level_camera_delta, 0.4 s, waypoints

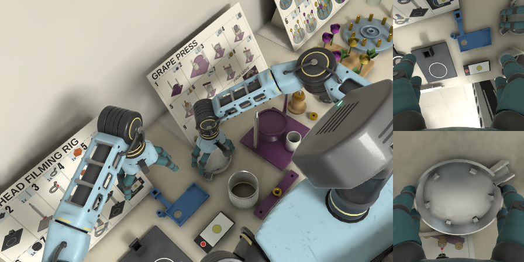R -74 989 573, 0 100 0, -78 -1 -63, 112, tips 19 -66 131, 19 66 131, -19 67 131, -19 -67 131. L -220 761 396, 0 100 0, 86 0 52, 112, tips 19 66 131, 19 -66 131, -19 -66 131, -19 66 131. Base. Camera 1014, -11 82 56, 99 13 0

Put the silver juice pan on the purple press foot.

R500500500500500500483t500524505i500464505m500464506r500537505 L500500500 B500500500
